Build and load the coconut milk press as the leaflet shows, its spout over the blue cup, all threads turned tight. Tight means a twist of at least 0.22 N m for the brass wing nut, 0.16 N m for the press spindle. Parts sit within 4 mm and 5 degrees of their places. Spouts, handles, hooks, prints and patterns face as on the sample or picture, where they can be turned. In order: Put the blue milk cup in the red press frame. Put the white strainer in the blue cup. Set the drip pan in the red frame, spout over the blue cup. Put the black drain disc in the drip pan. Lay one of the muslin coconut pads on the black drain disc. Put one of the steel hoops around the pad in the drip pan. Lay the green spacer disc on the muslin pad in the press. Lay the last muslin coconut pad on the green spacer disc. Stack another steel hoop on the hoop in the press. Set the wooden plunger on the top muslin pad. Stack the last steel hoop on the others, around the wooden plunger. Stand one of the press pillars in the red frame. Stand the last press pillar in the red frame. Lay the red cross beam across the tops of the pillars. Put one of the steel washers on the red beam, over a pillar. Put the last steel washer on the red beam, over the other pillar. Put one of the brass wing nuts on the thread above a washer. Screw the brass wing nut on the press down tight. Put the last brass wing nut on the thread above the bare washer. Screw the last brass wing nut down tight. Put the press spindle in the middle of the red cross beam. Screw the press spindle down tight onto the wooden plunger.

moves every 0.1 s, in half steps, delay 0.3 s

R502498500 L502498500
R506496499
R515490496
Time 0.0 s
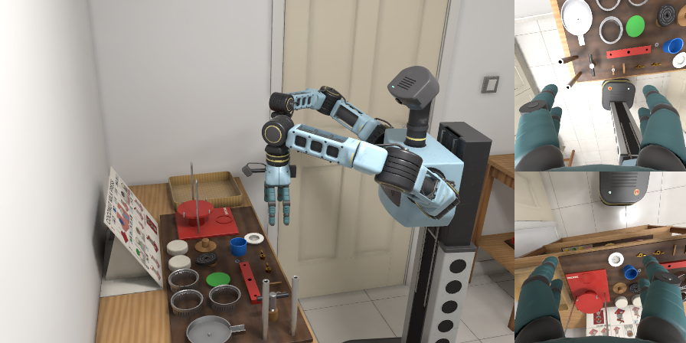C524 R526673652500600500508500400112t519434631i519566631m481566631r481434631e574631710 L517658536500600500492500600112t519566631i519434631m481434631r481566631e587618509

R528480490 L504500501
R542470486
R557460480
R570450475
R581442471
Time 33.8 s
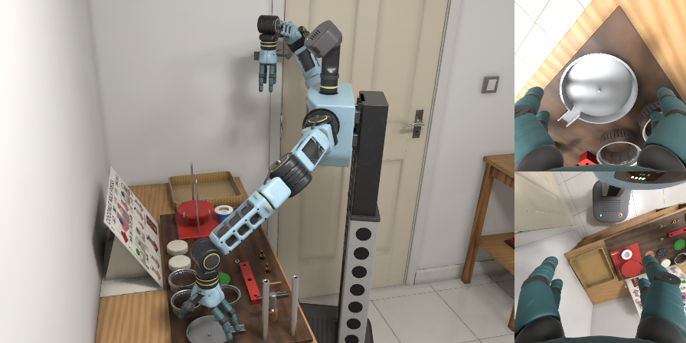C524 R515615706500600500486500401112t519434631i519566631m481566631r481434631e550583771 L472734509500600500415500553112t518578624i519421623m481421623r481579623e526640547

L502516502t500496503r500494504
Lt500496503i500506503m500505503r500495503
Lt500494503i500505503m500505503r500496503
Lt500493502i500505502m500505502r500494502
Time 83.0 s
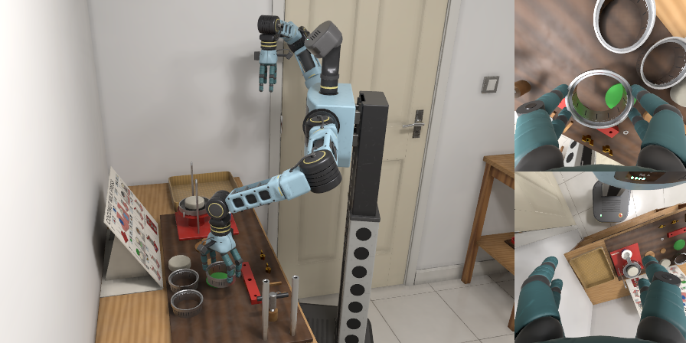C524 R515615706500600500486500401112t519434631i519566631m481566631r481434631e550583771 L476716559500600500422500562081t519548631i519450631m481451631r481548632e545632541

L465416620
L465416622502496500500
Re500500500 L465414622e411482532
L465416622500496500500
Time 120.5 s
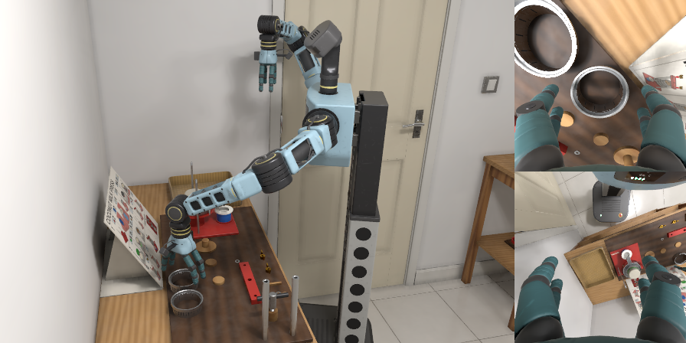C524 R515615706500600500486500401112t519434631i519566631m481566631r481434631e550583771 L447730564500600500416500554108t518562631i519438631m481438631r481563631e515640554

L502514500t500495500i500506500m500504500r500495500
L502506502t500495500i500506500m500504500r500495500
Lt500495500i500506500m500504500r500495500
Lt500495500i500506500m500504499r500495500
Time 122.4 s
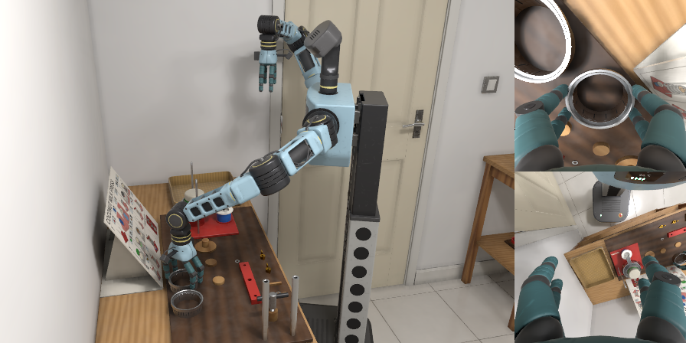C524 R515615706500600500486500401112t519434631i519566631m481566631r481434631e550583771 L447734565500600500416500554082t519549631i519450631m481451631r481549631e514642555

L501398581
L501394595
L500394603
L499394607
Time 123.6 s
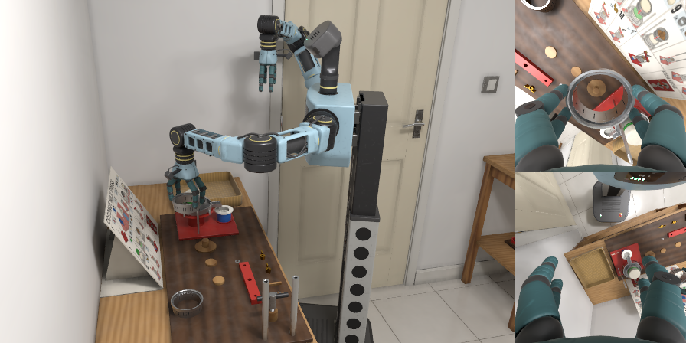C524 R515615706500600500486500401112t519434631i519566631m481566631r481434631e550583771 L446682611499600500416500554082t519549631i519450631m481451631r481549631e505626561

L500446633
L499468637
L501494625
L501520607
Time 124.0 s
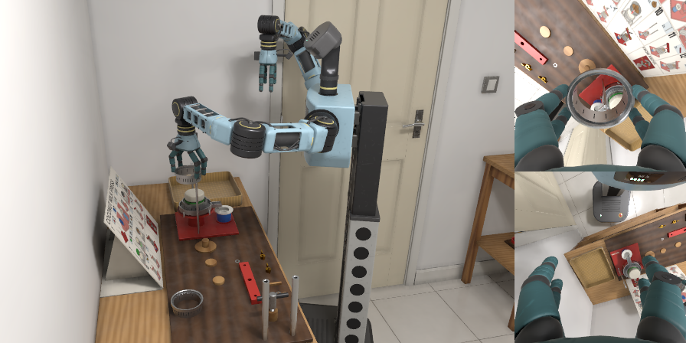C524 R515615706500600500486500401112t519434631i519566631m481566631r481434631e550583771 L446668633500600500415500553082t519549631i519450631m481451631r481549631e496620575

L501556581
L502588559
L501610538
L500616526
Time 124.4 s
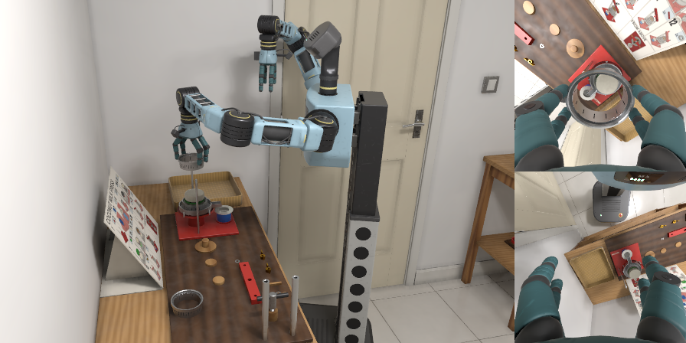C524 R515615707500600500486500401112t519434631i519566631m481566631r481434631e550583771 L446670654501600500415501553082t519549631i519450631m481451631r481549631e489620591

L502600514e494540515
L503574508e496528512
L502542502
L502518498
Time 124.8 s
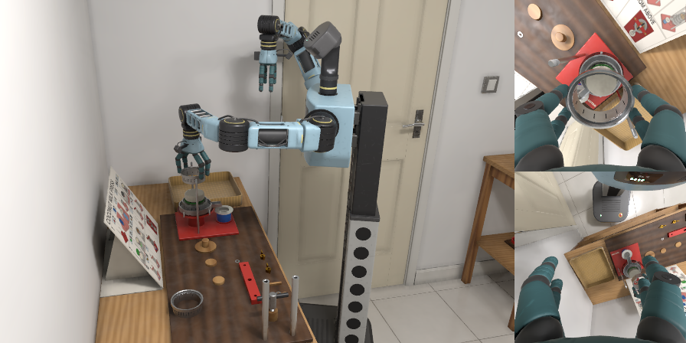C524 R515615707500600500486500401112t519434631i519566631m481566631r481434631e550583771 L446690660501600500415501553082t519549631i519450631m481451631r481549631e487629596

hold
hold
hold
hold
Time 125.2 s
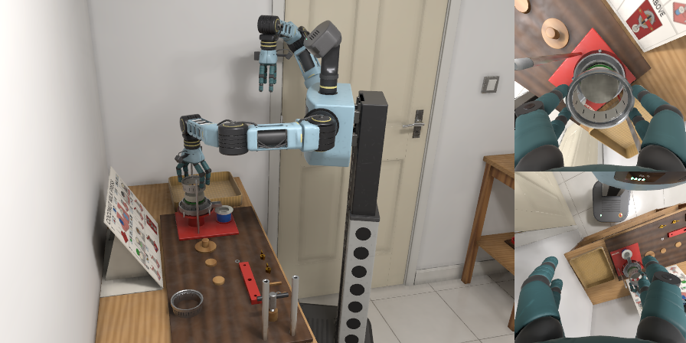C524 R515615707500600500486500401112t519434631i519566631m481566631r481434631e550583771 L446695661500600500415500553082t519549631i519450631m481451631r481549631e487630596

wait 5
L503500496
hold
hold
hold
hold
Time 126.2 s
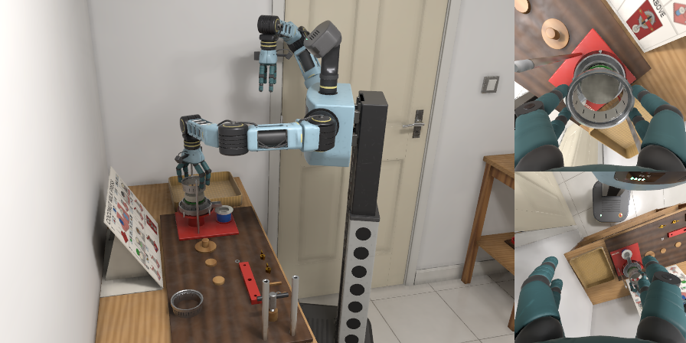C524 R515615707500600500486500401112t519434631i519566631m481566631r481434631e550583771 L446695660500600500415500553082t519549631i519450631m481451631r481549631e487631596

L502500498
L502504498
L502508500
L502508500
L502508500
L502508500
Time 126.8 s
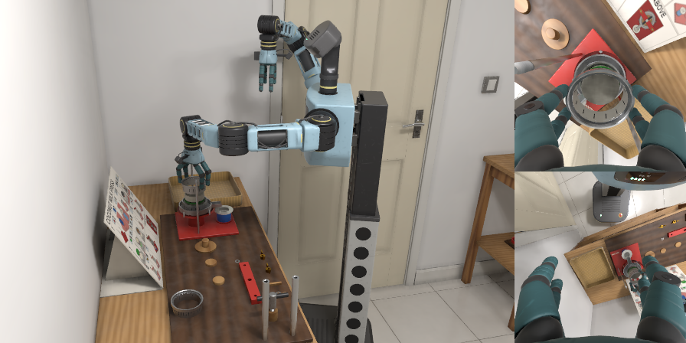C524 R515615707500600500486500401112t519434631i519566631m481566631r481434631e550583771 L446696660500600500415500553082t519549631i519450631m481451631r481549631e487631596

L502510500
L502510498
L502510498
L502510498
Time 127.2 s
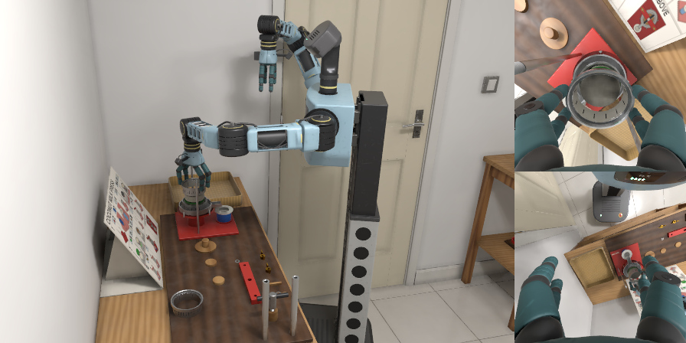C524 R515615707500600500486500401112t519434631i519566631m481566631r481434631e550583771 L446698660500600500415500553082t519549631i519450631m481451631r481549631e487632596

L504512499
L504512499
L502512500
L502510500
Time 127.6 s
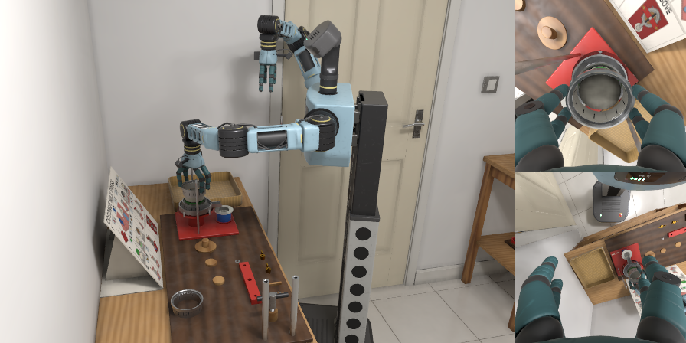C524 R515615707500600500486500401112t519434631i519566631m481566631r481434631e550583771 L446700660500600500415500553082t519549631i519450631m481451631r481549631e487633596

L502510500
L502510498
L502510498
L502510498
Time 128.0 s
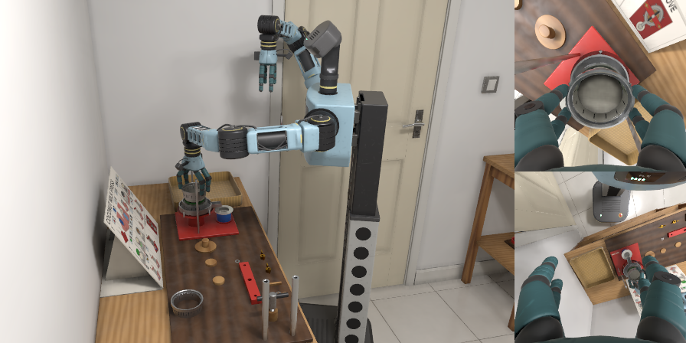C524 R515615707500600500486500401112t519434631i519566631m481566631r481434631e550583771 L446703660500600500415500553082t519549631i519450631m481451631r481549631e487634597

L502510498
L502512498
L502512500
L504512501
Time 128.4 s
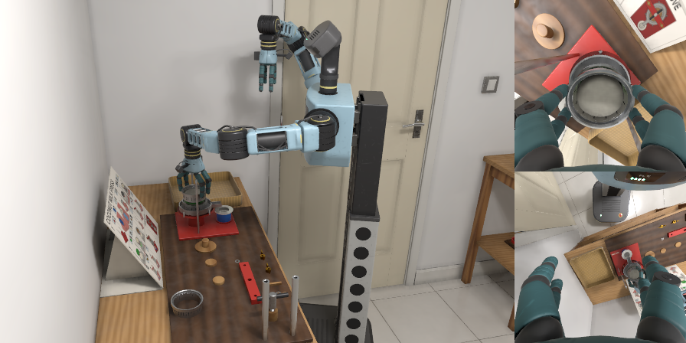C524 R515615707500600500486500401112t519434631i519566631m481566631r481434631e550583771 L446705660500600500415500553082t519549631i519450631m481451631r481549631e487635597

L502510500
L502508498
L502504498
hold
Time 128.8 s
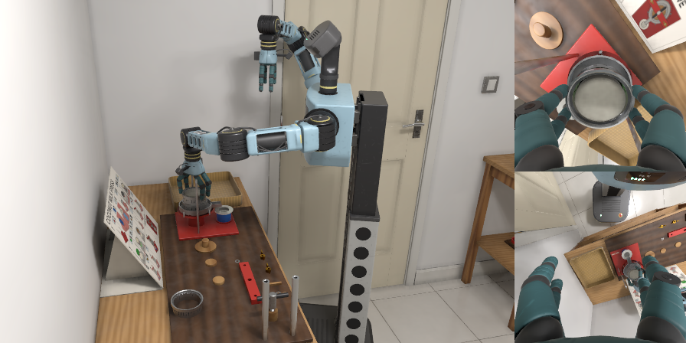C524 R515615707500600500486500401112t519434631i519566631m481566631r481434631e550583771 L446708660500600500415500553082t519549631i519450631m481451631r481549631e487636597

hold
L502500498t500490501i500515501m500514501r500486501
Lt500497500i500505500m500505500r500495500
Lt500501500i500499500m500499500r500501500
Lt500503500i500497500m500497500r500503500
Lt500505500i500495500m500495500r500505500
Lt500517500i500484500m500483500r500517500
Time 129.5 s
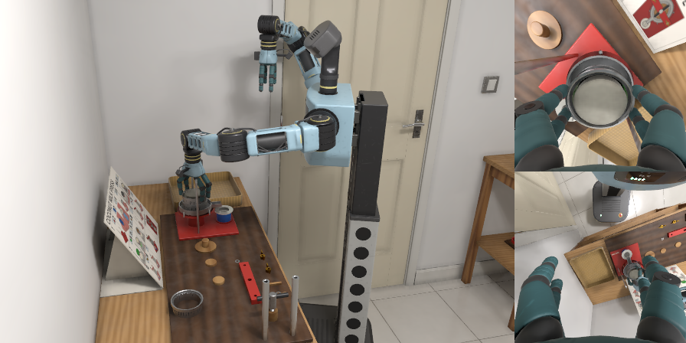C524 R515615707500600500486500401112t519434631i519566631m481566631r481434631e550583771 L446709660500600500415500553086t519551631i519448631m481449631r481551631e487637597

Lt500514500m500485500
Lt500511500i500489500r500511500
Lm500497499r500503499
Lt500501500
hold
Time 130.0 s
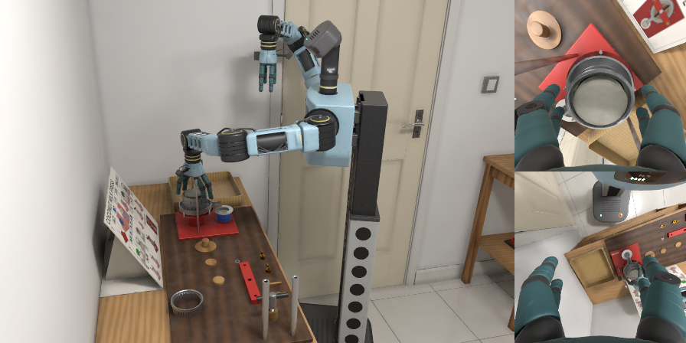C524 R515615707500600500486500401112t519434631i519566631m481566631r481434631e550583771 L446709660500600500415500553112t519567631i519433631m481433631r481567631e487637597

Li500501500
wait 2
L502476498t500487500i500512500m500513500r500487500
L504448499
L505410493i500512500m500513500r500488500
L508384485t500490500i500511500m500512500r500489500
L514364474t500489500i500511500m500512500r500488500
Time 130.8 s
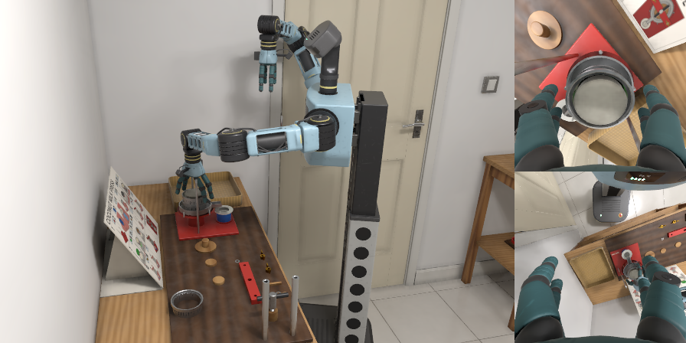C524 R515615707500600500486500401112t519434631i519566631m481566631r481434631e550583771 L446707660500600500415500553106t519561632i519439632m481439631r481561631e487635597

L520358460t500488500i500511500m500512500r500488500
L529366439t500489500i500511500m500512500r500489500
L537384418t500489500i500511500m500512500r500488500
L548404398t500489500i500511500m500511500r500489500e544462413
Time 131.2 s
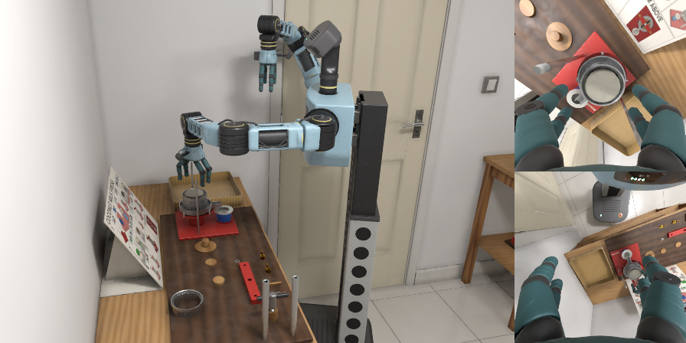C524 R515615707500600500486500401112t519434631i519566631m481566631r481434631e550583771 L447686657499600501415499553079t519547631i519452631m481453631r481547631e489625590

L552422386t500495500i500510500m500505500r500495500e556474405
L551448390498502498500t500496500i500505500m500504500r500495500e556484415
L545478405
L534522432t500494499i500506499m500508499r500491499
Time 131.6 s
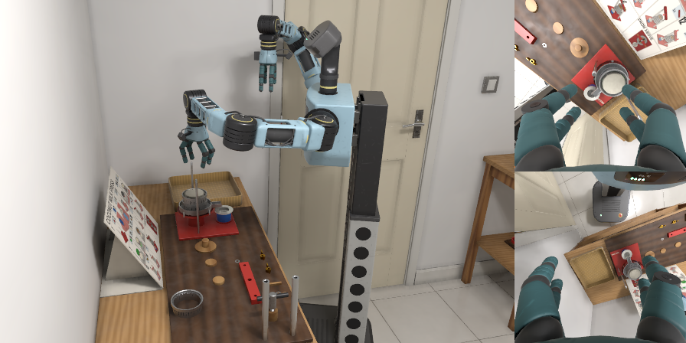C524 R515615707500600500486500401112t519434631i519566631m481566631r481434631e550583771 L454665642499600501415499553054t519534631i519464632m481466631r481534631e496618575

L520562456t500497499i500505499m500504499r500496499
L511604477t499500500i500501500m500500501r500501500
L505632491t500502500m500497500r500503500
L505648497
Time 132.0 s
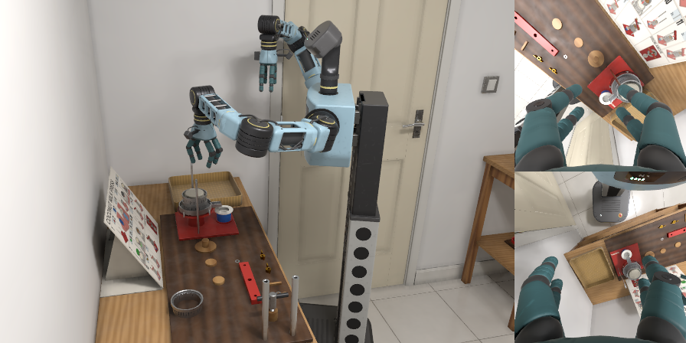C524 R515615706500600500486500401112t519434631i519566631m481566631r481434631e550583771 L461664626499600501416499554044t519530631i519469631m481470631r481529631e504620563

L504652499m500499500
L504654501e491546509
L504652501
L504648501
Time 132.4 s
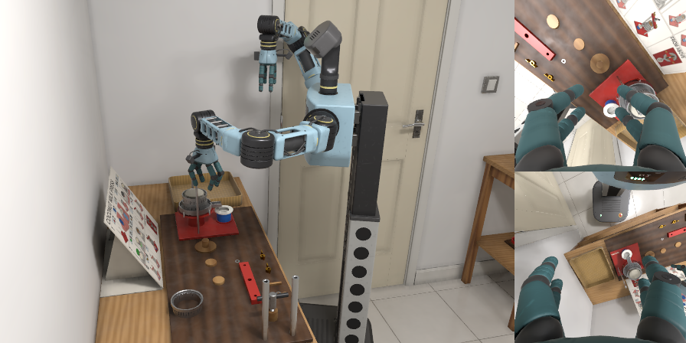C524 R515615707500600500486500401112t519434631i519566631m481566631r481434631e550583771 L461687624501600500416501554045t519531631i519469631m481469631r481531631e505629562

L504638501
L502612500
L502580500
L502544500
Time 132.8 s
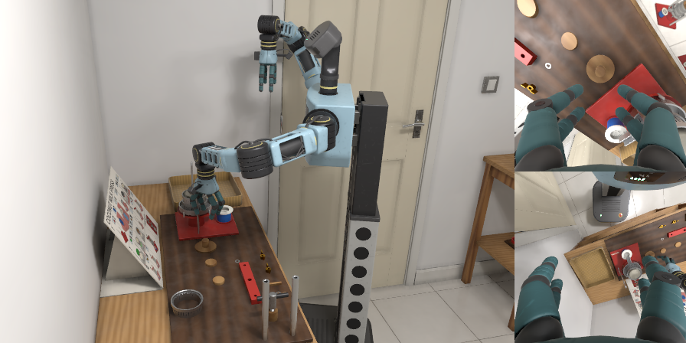C524 R515615707500600500486500401112t519434631i519566631m481566631r481434631e550583771 L462718624501600500416501554045t519531631i519469631m481469631r481531631e502638565

hold
hold
hold
hold
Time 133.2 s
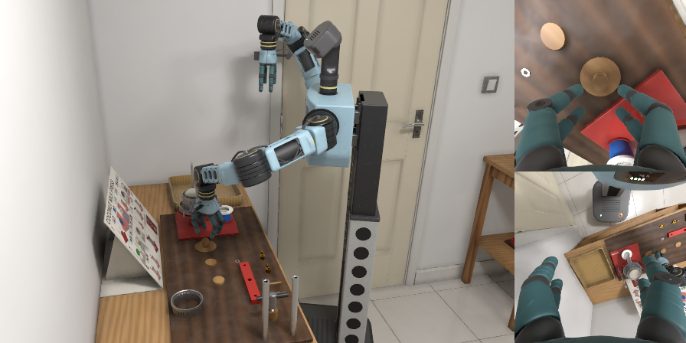C524 R515615707500600500486500401112t519434631i519566631m481566631r481434631e550583771 L462729624501600500416501554045t519531631i519469631m481469631r481531631e501642567

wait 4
L502508500t500495500i500505500m500505500r500495500
L504518501
L504526501i500506500m500505500
L502528500t500495500i500506500m500505500r500495500
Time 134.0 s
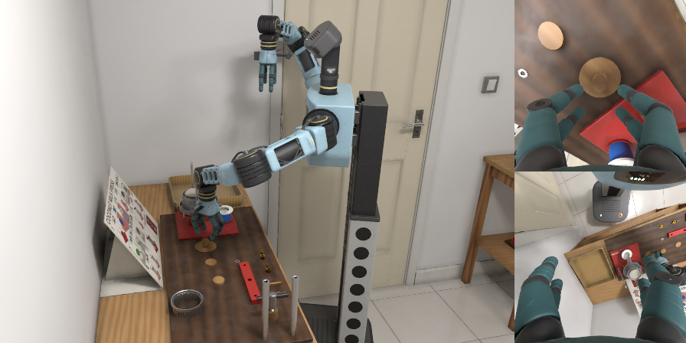C524 R515615707500600500486500401112t519434631i519566631m481566631r481434631e550583771 L462729624500600500416500554044t519530631i519470631m481470631r481531631e501642567

L502522500t500495500i500506500m500505500r500495500
L502516500i500506500m500505500r500495500
Lt500496500i500506500m500505500r500495500
L502502500t500496500i500506500m500505500r500495500
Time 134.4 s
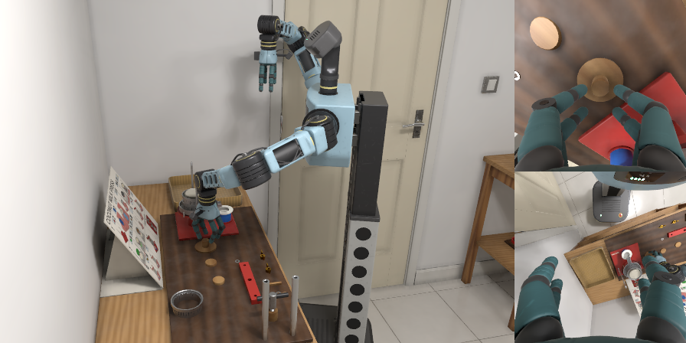C524 R515615707500600500486500401112t519434631i519566631m481566631r481434631e550583771 L462734624500600500416500554031t519524631i519477631m481476631r481525631e501645568

Lt500496500i500506500m500505500r500495500
Lt500501500i500501499m500505500r500495500
Lt500501500m500505500r500495500
Lm500505500r500495500
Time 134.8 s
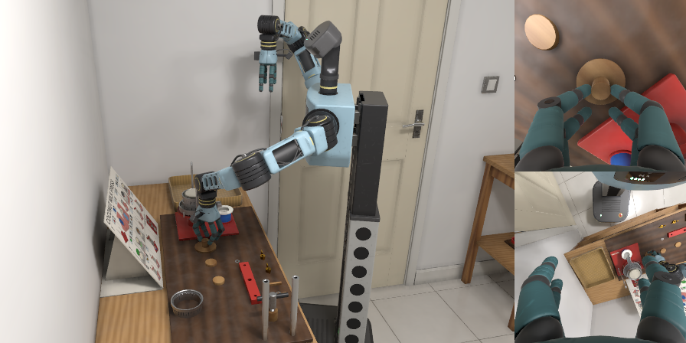C524 R515615707500600500486500401112t519434631i519566631m481566631r481434631e550583771 L462735624500600500416500554022t519520631i519482632m481481631r481519631e501645568

Lm500505500r500495500
Lm500505500r500495500
Lm500505500r500495500
Li500499500m500505500r500495500
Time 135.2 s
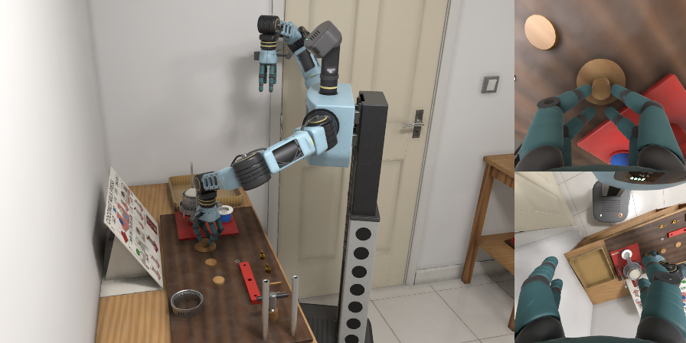C524 R515615707500600500486500401112t519434631i519566631m481566631r481434631e550583771 L462735624500600500416500554024t519521631i519481631m481487631r481514631e501645568

Lm500505500r500495500
Lm500505500r500495500
Lt500499500i500501500m500501500r500499500
Lt500494499i500508498m500507497r500494497
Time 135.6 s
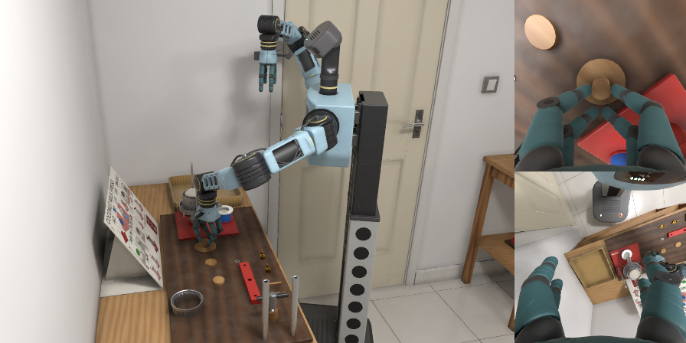C524 R515615707500600500486500401112t519434631i519566631m481566631r481434631e550583771 L462735624500600500416500554025t519521631i519480631m481493631r481508631e501645568

Lt500495500i500504500m500503499r500497500
Lt500499500i500501500r500498499
Lt500496499i500507498m500508497r500492497
Lt500492497i500514495m500515493r500486493
Lt500490496i500517493m500517491r500484491
L502496500
L502476500t500489496m500517491r500483491
L502450502i500516494
L501414504e504462484
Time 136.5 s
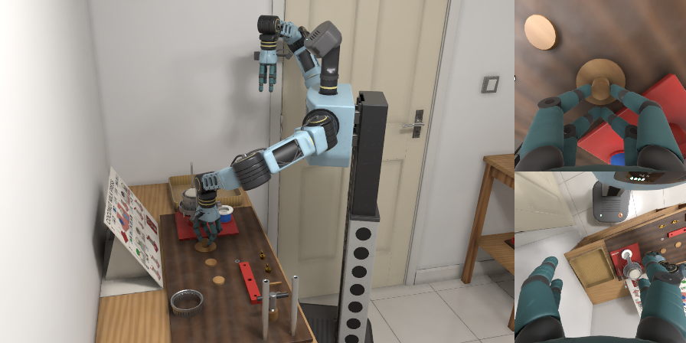C524 R515615707500600500486500401112t519434631i519566631m481566631r481434631e550583771 L462735624500600500416500554020t519519631i519483631m481495631r481506631e501645568

L499384508e502450486
L499362510
L498352512
L498348512
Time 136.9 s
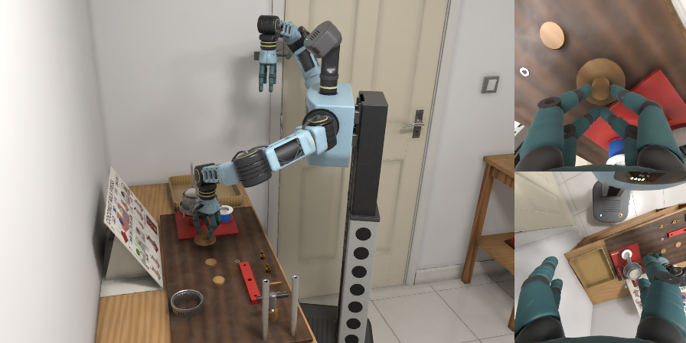C524 R515615706500600500486500401112t519434631i519566631m481566631r481434631e550583771 L461722625500600500416500554020t519519631i519483631m481495631r481506631e502639566

L496346514
L496346518
L495350524
L491366535e477448535
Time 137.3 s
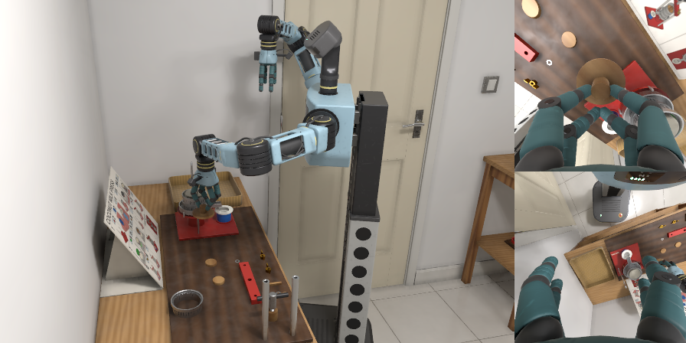C524 R515615707500600500486500401112t519434631i519566631m481566631r481434631e550583771 L461695627499600500416499554020t519519631i519483631m481495631r481506631e503630563

L485388550e469452548
L477424578e456462573
L468458601
L464492614
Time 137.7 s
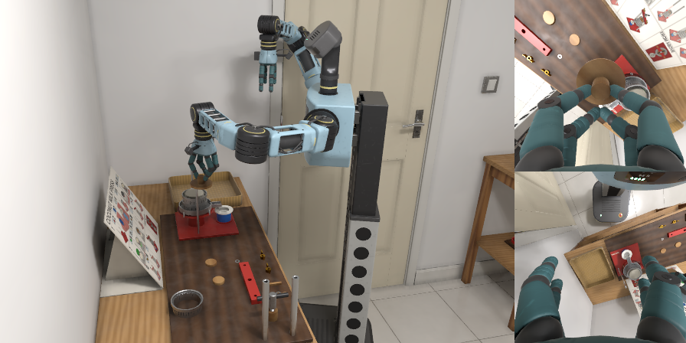C524 R515615706500600500486500401112t519434631i519566631m481566631r481434631e550583771 L459671633500600500416500554020t519519631i519483631m481495631r481506631e500621568

L464518612
L473556595
L480590572
L488614547
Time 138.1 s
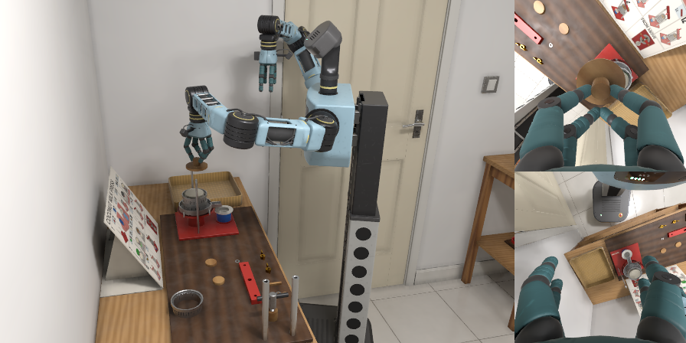C524 R515615707500600500486500401112t519434631i519566631m481566631r481434631e550583771 L453667652501600500416501554020t519519631i519483631m481495631r481506631e491618586

L490622531
L493606519
L496580512
L501546506
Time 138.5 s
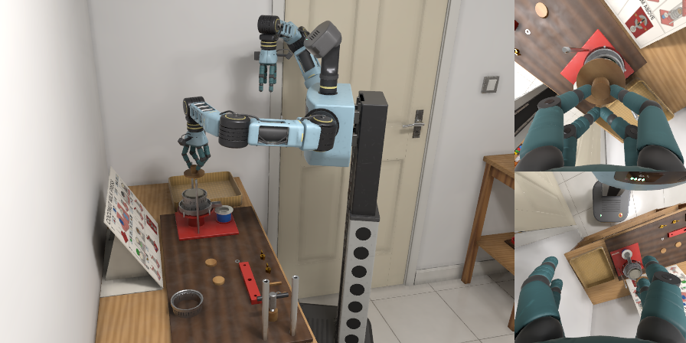C524 R515615707500600500486500401112t519434631i519566631m481566631r481434631e550583771 L449685663501600500416501554020t519519631i519483631m481495631r481506631e487626596

hold
hold
hold
hold
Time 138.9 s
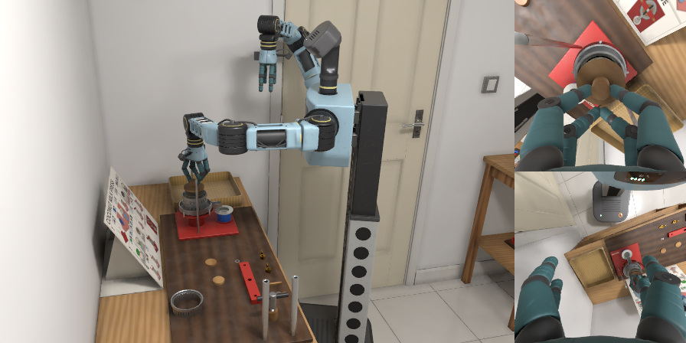C524 R515615707500600500486500401112t519434631i519566631m481566631r481434631e550583771 L449695664500600500416500554020t519519631i519483631m481495631r481506631e487631598

hold
hold
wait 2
L502500498
L504504501
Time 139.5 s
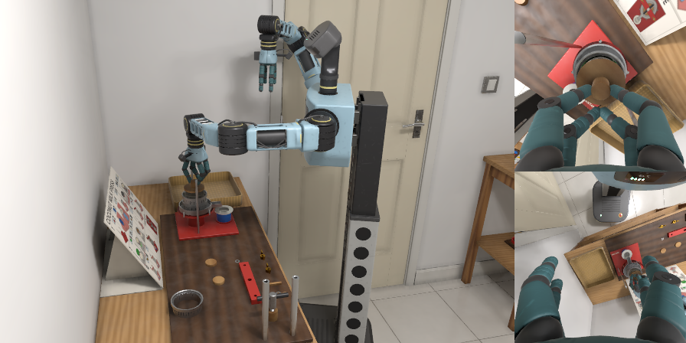C524 R515615707500600500486500401112t519434631i519566631m481566631r481434631e550583771 L449696664500600500416500554020t519519631i519483631m481495631r481506631e487631598

L504506501
L504508501
L504508501
L504510501
L502510500
L502510500
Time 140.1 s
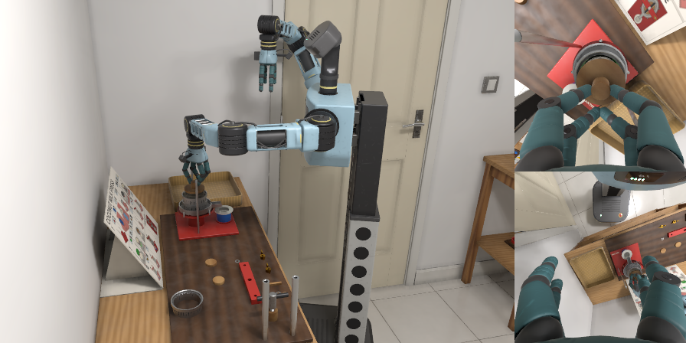C524 R515615707500600500486500401112t519434631i519566631m481566631r481434631e550583771 L449697665500600500416500554020t519519631i519483631m481495631r481506631e487632599

L502508500
hold
hold
hold
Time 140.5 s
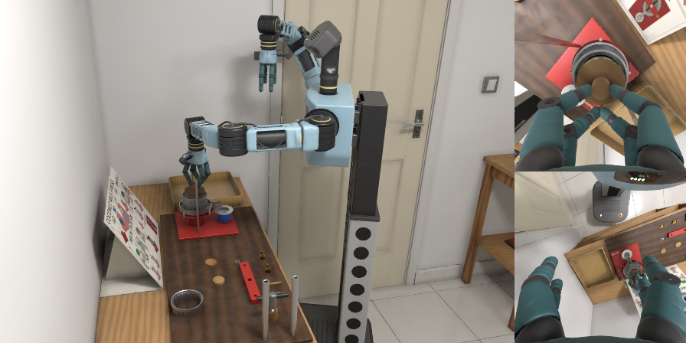C524 R515615707500600500486500401112t519434631i519566631m481566631r481434631e550583771 L449699665500600500416500554020t519519631i519483631m481495631r481506631e487633599

L502500498t500495498i500509497m500509496r500491496
Lt500499500i500499500m500501500r500501500
Lt500502500i500498500m500498500r500502500
Lt500504500i500496500m500496500r500504500
L502500498500498500500t500511500i500490500m500484500r500515500
Lt500524500i500477500m500469500r500529500
Lt500532500i500468500m500460500r500539500
Lt500537500i500462500m500457499r500543500
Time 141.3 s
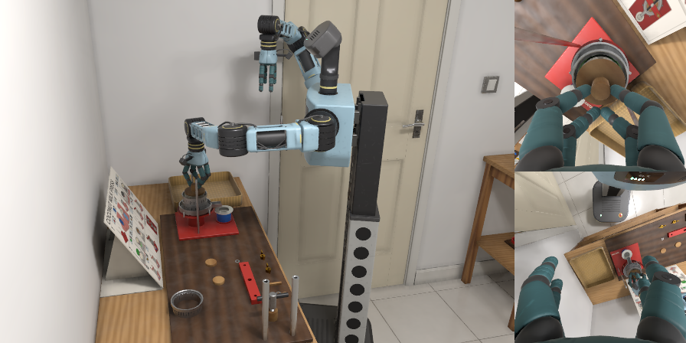C524 R515615707500600500486500401112t519434631i519566631m481566631r481434631e550583771 L449699665500600500416500554029t519523631i519478631m481490631r481511631e487633599

Li500473500m500466499r500534499
Lt500512499i500484499
hold
hold
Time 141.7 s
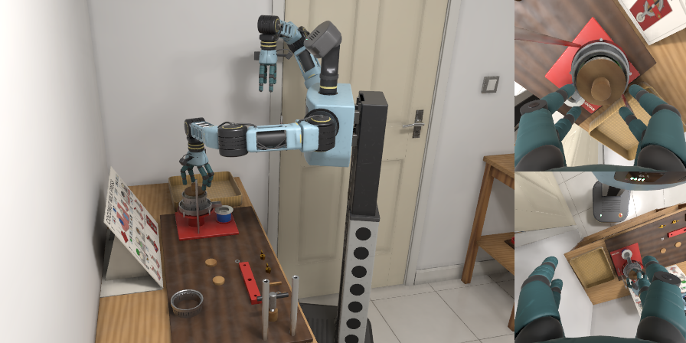C524 R515615707500600500486500401112t519434631i519566631m481566631r481434631e550583771 L449699665500600500415500553096t519559632i519446632m481451633r481549633e487633599

hold
hold
L502486498
L502464498
L503434490
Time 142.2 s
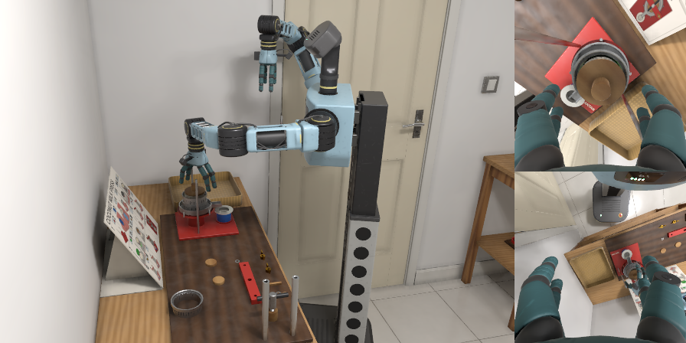C524 R515615707500600500486500401112t519434631i519566631m481566631r481434631e550583771 L449699665500600500415500553112t519565631i519436631m481435631r481564631e487633599

L503404476500502500500
L505392452
L504396424e518452440
L507422394500502500500e530464415
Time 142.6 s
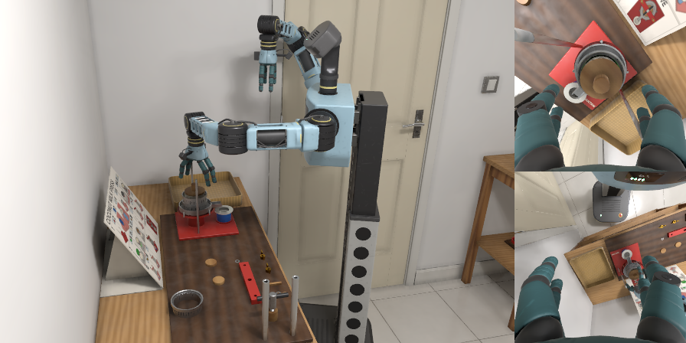C524 R515615707500600500486500401112t519434631i519566631m481566631r481434631e550583771 L449687662500600500416500554112t519565631i519436631m481435631r481564631e487628597

L508456368500504500500e540482401
L510488354498506498500e551498394
L509514350
L508538352498504498500
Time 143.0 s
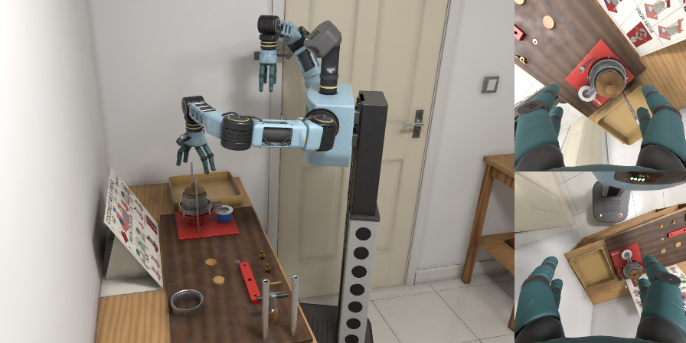C524 R515615707500600500486500401112t519434631i519566631m481566631r481434631e550583771 L450674643499600501416499555112t519565631i519436631m481435631r481564631e492622582

L509558358498504500500
L511570364498504500500
L510576366498504500500
L508576368
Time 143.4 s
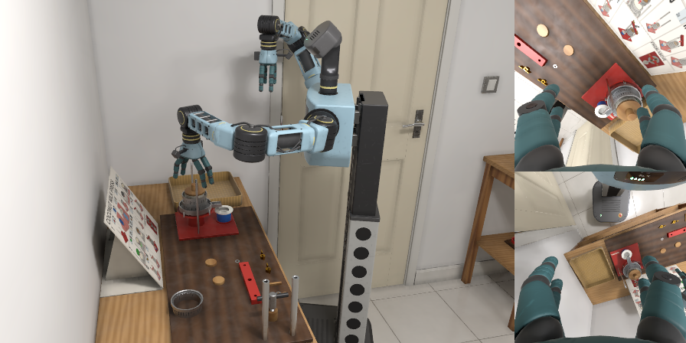C524 R515615706500600500486500401112t519434631i519566631m481566631r481434631e550583771 L450680620500600501418499557112t519565631i519436631m481435631r481564631e503625564

L508576370500504500500
L508578370
L510578370498504500500
L510576370498504502500
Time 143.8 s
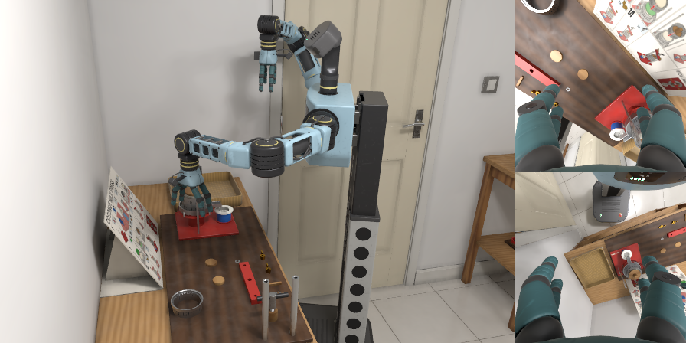C524 R515615706500600500486500401112t519434631i519566631m481566631r481434631e550583771 L451694596500600501419500559112t519565631i519436631m481435631r481564631e514630553

L510576370498504502500
L508576370
L508576370498504500500
L507574374e500512502
